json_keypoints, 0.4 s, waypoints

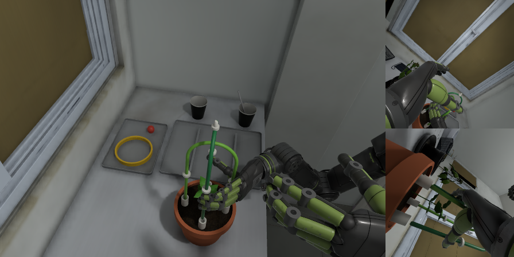R 555 -233 220, 95 -31 -1, 31 95 7, 96, tips 0 -18 118, 25 112 119, 2 111 121, -15 114 116, -29 119 90. L 471 -39 497, 25 -96 -10, -97 -25 -5, 96, tips 15 12 123, 21 -106 124, 4 -106 125, -13 -107 122, -28 -104 102. Base. Camera 671 154 781, -14 -71 -69, -99 15 4
{"right": {"points": [441.4, -195.1, 222.2, 537.2, -287.6, 216.2, 573.5, -177.8, 224.7], "thumb": [-0.4, -17.9, 118.1], "index": [24.8, 112.3, 119.0], "middle": [2.5, 111.2, 120.9], "ring": [-15.1, 114.4, 116.0], "little": [-28.8, 119.1, 90.3]}, "left": {"points": [440.9, 76.9, 509.4, 415.3, -53.0, 494.0, 527.5, -24.0, 500.0], "thumb": [15.0, 12.0, 123.1], "index": [21.1, -105.6, 124.2], "middle": [4.0, -106.2, 125.3], "ring": [-12.6, -106.9, 121.5], "little": [-28.2, -104.4, 102.2]}, "base": [0.0, 0.0, 0.000]}

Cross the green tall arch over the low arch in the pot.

{"right": {"points": [441.8, -194.3, 214.2, 537.5, -286.7, 207.2, 573.9, -176.9, 215.9], "thumb": [-0.9, -6.4, 122.1], "index": [25.7, 107.9, 120.8], "middle": [2.0, 107.3, 121.7], "ring": [-16.1, 109.3, 117.9], "little": [-28.4, 119.2, 90.1]}, "left": {"points": [440.9, 77.1, 509.4, 415.4, -52.8, 493.8, 527.5, -23.8, 500.1]}}
